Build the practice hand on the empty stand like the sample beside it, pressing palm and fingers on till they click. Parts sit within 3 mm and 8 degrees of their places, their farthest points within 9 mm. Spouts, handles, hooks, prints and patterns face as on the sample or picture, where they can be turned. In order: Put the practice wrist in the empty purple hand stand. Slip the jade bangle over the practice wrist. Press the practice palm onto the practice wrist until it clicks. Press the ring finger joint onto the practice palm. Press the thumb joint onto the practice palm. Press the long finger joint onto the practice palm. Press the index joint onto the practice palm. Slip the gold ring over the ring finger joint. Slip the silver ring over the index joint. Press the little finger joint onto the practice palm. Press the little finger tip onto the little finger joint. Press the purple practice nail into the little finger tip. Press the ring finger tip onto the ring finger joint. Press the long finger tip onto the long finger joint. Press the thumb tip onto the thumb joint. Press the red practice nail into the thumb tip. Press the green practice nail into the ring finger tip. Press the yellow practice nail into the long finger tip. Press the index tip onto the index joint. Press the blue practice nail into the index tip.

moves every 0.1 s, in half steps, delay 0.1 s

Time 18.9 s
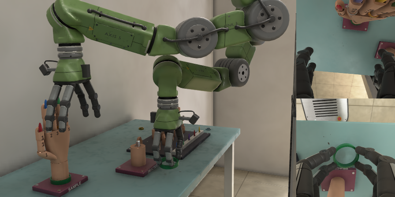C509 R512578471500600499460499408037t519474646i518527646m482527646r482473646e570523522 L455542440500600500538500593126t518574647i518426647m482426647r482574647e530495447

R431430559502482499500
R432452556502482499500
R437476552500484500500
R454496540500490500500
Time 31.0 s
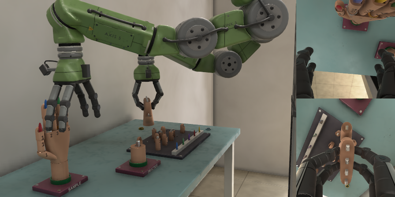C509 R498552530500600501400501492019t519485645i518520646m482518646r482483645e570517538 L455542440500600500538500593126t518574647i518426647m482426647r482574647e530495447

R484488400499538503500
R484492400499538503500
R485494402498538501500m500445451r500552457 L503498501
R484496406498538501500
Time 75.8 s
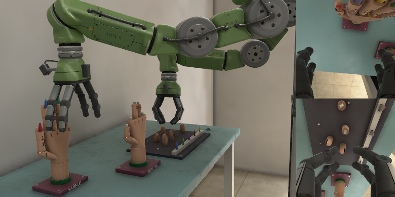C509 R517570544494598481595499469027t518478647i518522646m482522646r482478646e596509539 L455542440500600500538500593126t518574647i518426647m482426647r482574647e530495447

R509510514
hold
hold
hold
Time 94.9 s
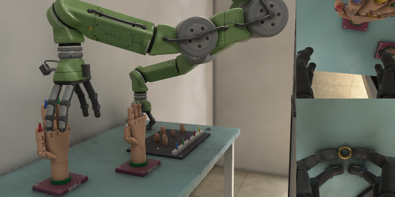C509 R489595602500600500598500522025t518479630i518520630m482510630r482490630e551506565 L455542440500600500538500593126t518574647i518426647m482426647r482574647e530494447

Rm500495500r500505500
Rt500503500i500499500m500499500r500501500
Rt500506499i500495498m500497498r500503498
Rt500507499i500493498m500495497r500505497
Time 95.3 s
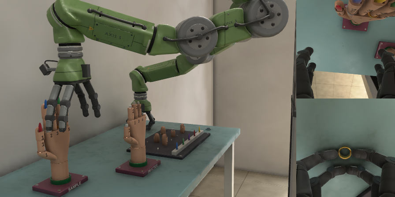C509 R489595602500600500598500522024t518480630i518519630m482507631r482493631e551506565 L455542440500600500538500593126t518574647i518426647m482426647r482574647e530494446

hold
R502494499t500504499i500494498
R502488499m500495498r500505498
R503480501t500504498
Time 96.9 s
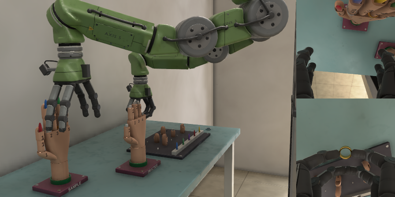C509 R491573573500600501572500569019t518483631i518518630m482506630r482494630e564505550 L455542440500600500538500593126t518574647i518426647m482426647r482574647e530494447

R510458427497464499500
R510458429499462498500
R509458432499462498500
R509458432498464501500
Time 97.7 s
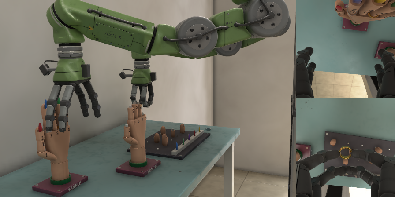C509 R494555543500600501526499596019t518483631i518518630m482506630r482494630e571498541 L455542440500600500538500593126t518574647i518426647m482426647r482574647e530494447

R510462427498462501500e499498485
R507462426500462500500e494496483
R507466426499464498500e490490482
R507468424499464498500e487488481
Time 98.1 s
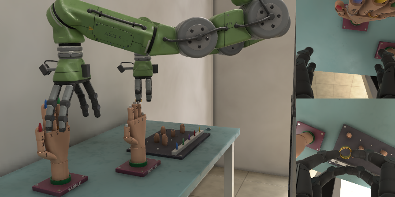C509 R495548527500600501499499600019t518483631i518518630m482506630r482494630e571498538 L455542440500600500538500593126t518574647i518426647m482426647r482574647e530495447

R507472424498464501500e485492480
R504474423498464501500e484494478
R502476423498464501500e480490477
R503480425499464498500
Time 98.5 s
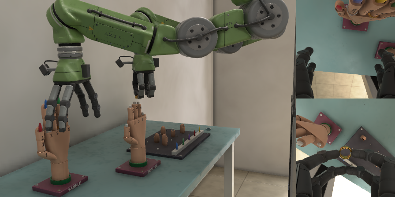C509 R496542511500600500473499596019t518483631i518518630m482506630r482494630e569496533 L455542440500600500538500593126t518574647i518426647m482426647r482574647e530495447

R503486432499466498500
R502488441498472501500
R503492451498478501500
R501494466498486501500
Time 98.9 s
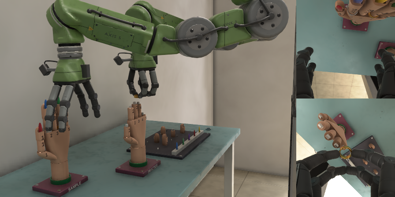C509 R496539497500600500452500588019t518483631i518518630m482506630r482494630e565493528 L455542440500600500538500593126t518574647i518426647m482426647r482574647e530495447

R502496480498490501500
R501498491
hold
hold
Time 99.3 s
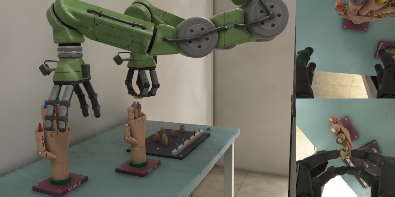C509 R495539493500600500446500584019t518483631i518518630m482506630r482494630e563492526 L455542440500600500538500593126t518574647i518426647m482426647r482574647e530495447

hold
hold
hold
R505498503
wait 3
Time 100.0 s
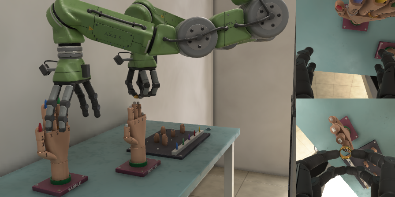C509 R496539493500600500446500584019t518483631i518518630m482506630r482494630e563492526 L455542440500600500538500593126t518574647i518426647m482426647r482574647e530495447

R503506503496500506500
R506514504490500509500
R506522506492500509500
R504526505
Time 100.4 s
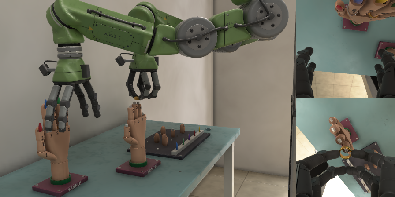C509 R496541493496600496446501584019t518483631i518518630m482506630r482494630e566495528 L454542440500600500538500593126t518574647i518426647m482426647r482574647e530495447

R503526501
R502522499
R502522499503500497500
R503526501505500496500
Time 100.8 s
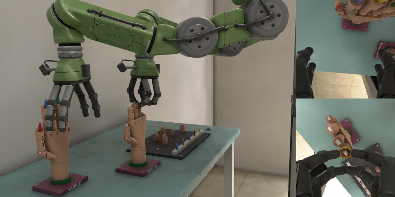C509 R496546493496600496446501584019t518483631i518518630m482506630r482494630e567498529 L455542440500600500538500593126t518574647i518426647m482426647r482574647e530495447

R503528501504500494500
R503526501504500494500
R503520501503500497500
R503516501502500499500
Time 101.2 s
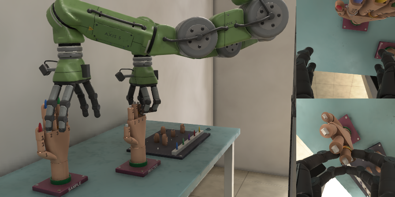C509 R496552493500600499447501584019t518483630i518518630m482506630r482494630e565499527 L455542440500600500538500593126t518574647i518426647m482426647r482574647e530495447

hold
hold
hold
Rt500502499i500497500m500498499r500502499
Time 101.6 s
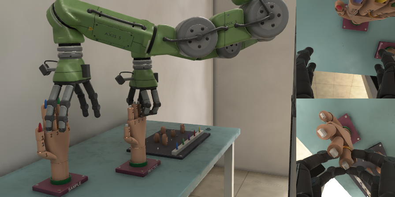C509 R496554493500600500447500585019t518483630i518518630m482506630r482494630e565500527 L455542440500600500538500593126t518574647i518426647m482426647r482574647e530495447

Rt500500499i500499500m500499500r500501500
Rt500499500i500501500m500501500r500499500
Rt500498500i500502500m500502500r500498500
Rt500498500i500502499m500502499r500498499
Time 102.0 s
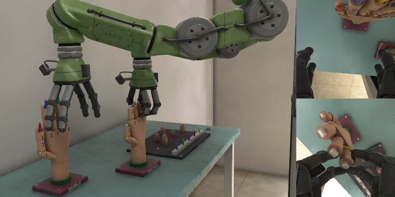C509 R496553493500600500447500584021t518482630i518519631m482507631r482493631e565500527 L455542440500600500538500593126t518574647i518426647m482426647r482574647e530495447

Rt500497500i500503500m500503500r500497500
Rt500493500i500508500m500513500r500487500
Ri500508500m500516500r500484500
Rt500497500i500505500
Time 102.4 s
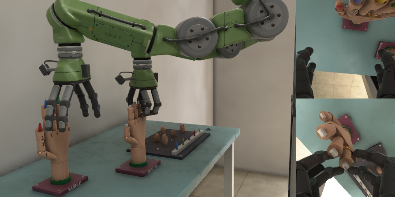C509 R496553493500600500447500584031t518477630i518524631m482514631r482486630e565500527 L455542440500600500538500593126t518574647i518426647m482426647r482574647e530495447

Ri500501500
Ri500498500
hold
R503492501i500498500
R503480501
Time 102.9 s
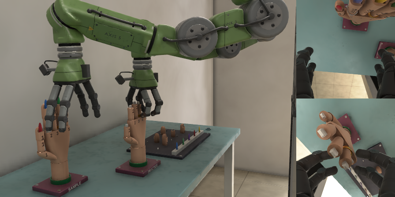C509 R496553493500600500447500584034t518475630i518526631m482524630r482476630e565500527 L455542440500600500538500593126t518574647i518426647m482426647r482574647e530495447

R503460501
R504440501
R516446516
R541478541
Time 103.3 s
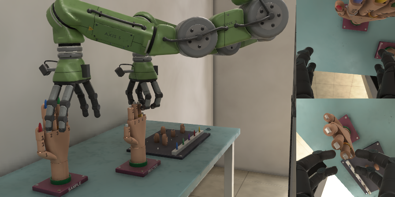C509 R496546493500600500446500584033t518475630i518525631m482525630r482476630e565496527 L455542440500600500538500593126t518574647i518426647m482426647r482574647e530495447

R556512568
R556530587
R548538600
R537540606
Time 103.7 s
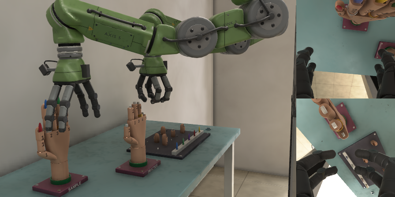C509 R505546505499600499446500584033t518475630i518525631m482525630r482476630e576497534 L455542440500600500538500593126t518574647i518426647m482426647r482574647e530495447

R528536604
R524532599
R521524582
R516518556
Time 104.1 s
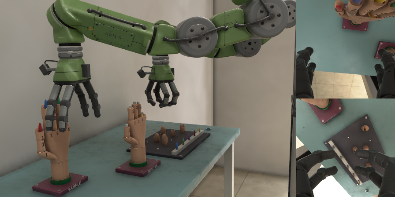C509 R511553527500600499447501584033t518475630i518525631m482525630r482476630e587500539 L455542440500600500538500593126t518574647i518426647m482426647r482574647e530495447

R512510530
hold
R503500503502500499500
hold
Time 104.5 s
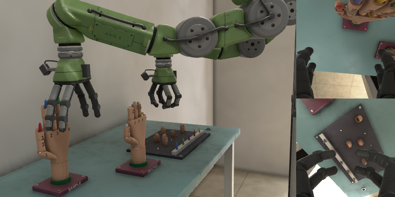C509 R514556535500600499446500584033t518475630i518525631m482525630r482476630e590500540 L455542440500600500538500593126t518574647i518426647m482426647r482574647e530495447

hold
B496498496
B485493487
B471487476
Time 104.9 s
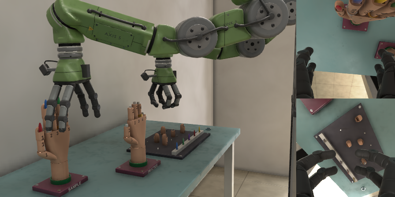C509 R514556535500600500447500585033t518475630i518525631m482525630r482476630e591500540 L455542440500600500538500592126t518574647i518426647m482426647r482574647e530495447

B463484470
B466486473
B479491483
R493502498
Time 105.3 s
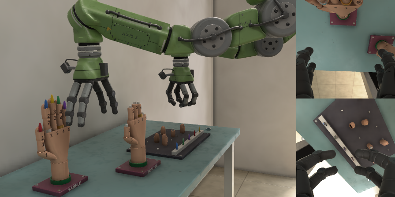C509 R533555541500600500453500588033t518475630i518525631m482525630r482476630e610500540 L467541451500600500545500589126t518574647i518426647m482426647r482574647e542494451

hold
hold
hold
hold
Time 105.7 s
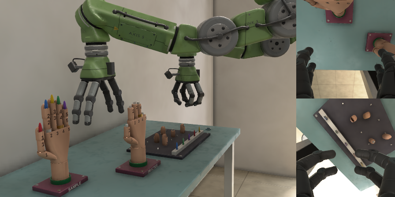C509 R534556541500600500454500589033t518475630i518525631m482525630r482476630e611501540 L467542452500600500546500589126t518574647i518426647m482426647r482574647e542495452

hold
hold
hold
hold
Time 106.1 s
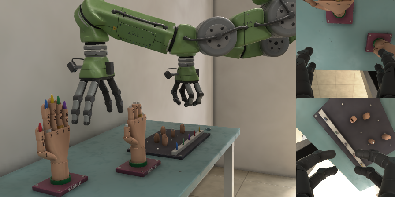C509 R535555541500600500454500589033t518475630i518525631m482525630r482476630e612500540 L468541452500600500546500589126t518574647i518426647m482426647r482574647e543495452

hold
hold
Re500514500 Le500498500
hold
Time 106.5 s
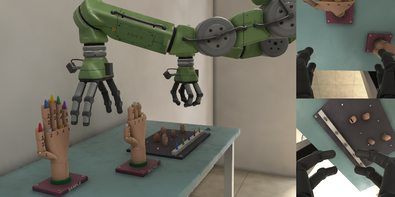C509 R534556541500600500454500589033t518475630i518525631m482525630r482476630e611500540 L467542452500600500546500589126t518574647i518426647m482426647r482574647e543495452

hold
R509502510500504500500 L502496493
R514512523500512500500 L496500482
R520522542500522500500 L489502466
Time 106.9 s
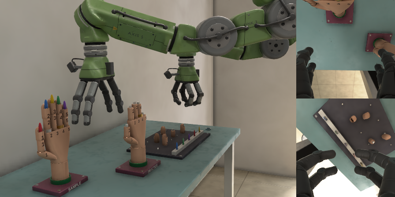C509 R535556542500600500455500589033t518475630i518525631m482525630r482476630e611502540 L468542452500600500546500589126t518574647i518426647m482426647r482574647e543494452

R525532557500530500500 L486502450e485484486
R527540569500536500500 L485502442e484472484
R526542573500538500500 L488500443500500500500e484468484
R528544573502538499500 L493500458e487478487
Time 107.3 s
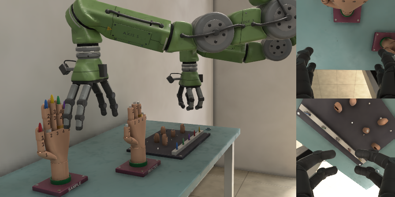C509 R539562553500600499474501597033t518475630i518525631m482525630r482476630e615504539 L464542442500600500546500589126t518574647i518426647m482426647r482574647e540491449

R533544574502538499500 L496500474e493486492
R536542572503538501500
R540542571503538501500 L501498497
R543540568502538499500
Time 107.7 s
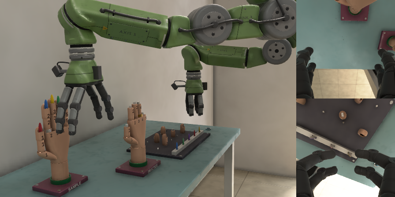C509 R546572568500600499502501600033t518475630i518525631m482525630r482476630e616507538 L463543436501600500546499589126t518574647i518426647m482426647r482574647e538488447

R549540566502538499500
R550538563502538499500
R554538560502538499500
R503498501500500500500
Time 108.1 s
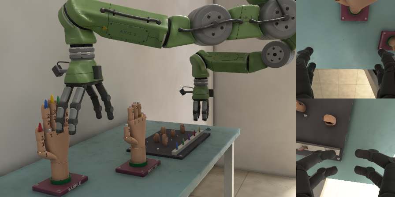C509 R555580581500600499528501596033t518475630i518525631m482525630r482476630e617510537 L463543436501600500546500589126t518574647i518426647m482426647r482574647e538488448

hold
hold
R504502501
hold
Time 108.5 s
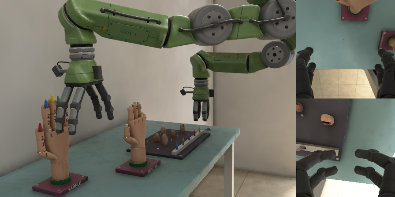C509 R554580581500600500527500596033t518475630i518525631m482525630r482476630e617510537 L463543436501600500546500589126t518574647i518426647m482426647r482574647e538488448

hold
hold
hold
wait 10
R494496506
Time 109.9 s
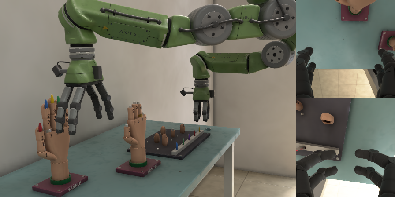C509 R555580581501600499527501596033t518475630i518525631m482525630r482476630e617510537 L463543436500600500546500589126t518574647i518426647m482426647r482574647e538488448

R484492508
R472488511
R470490510
R466488511
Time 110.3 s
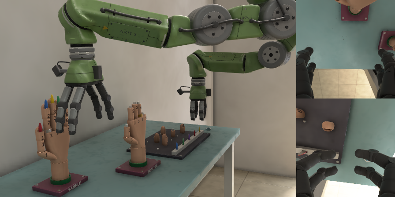C509 R550579583501600499528501596033t518475630i518525631m482525630r482476630e614510539 L463543436500600500546500589126t518574647i518426647m482426647r482574647e538488447

R466488511
R472490509
R479492507
hold
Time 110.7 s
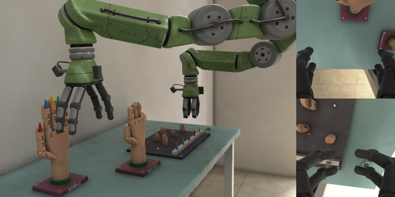C509 R544577585501600499528501596033t518475630i518525631m482525630r482476630e608510543 L463543436501600500546500589126t518574647i518426647m482426647r482574647e538488447

hold
hold
hold
hold
hold
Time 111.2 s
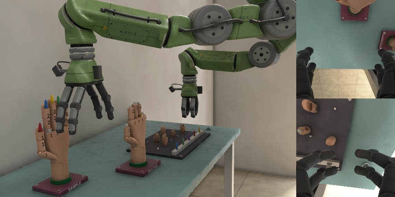C509 R543576585501600499528501596033t518475630i518525631m482525630r482476630e607510544 L463543436501600500546500589126t518574647i518426647m482426647r482574647e538488447

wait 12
R503500501
R506502504500502500500
R509506510500504500500
R514508512502506499500
R517510513502506499500
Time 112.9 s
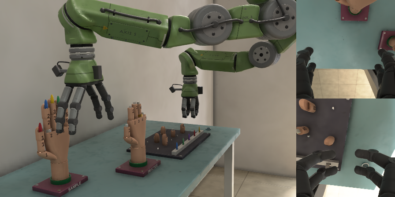C509 R543577586501600499529501596033t518475630i518525631m482525630r482476630e607510544 L463543436501600500546500589126t518574647i518426647m482426647r482574647e538488447

R521510514500508500500
R524508515500508500500
R525504513500508500500
R525500511500510500500
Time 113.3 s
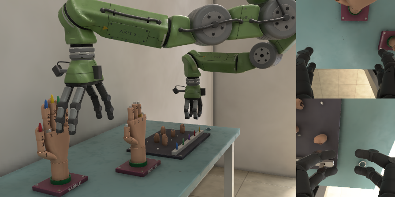C509 R547579589501600499534500594033t518475630i518525631m482525630r482476630e608511543 L463543436501600500546500589126t518574647i518426647m482426647r482574647e538488447

R524496509501510502500
R521496508503508501500
R519496506502506499500
R512494504500504500500
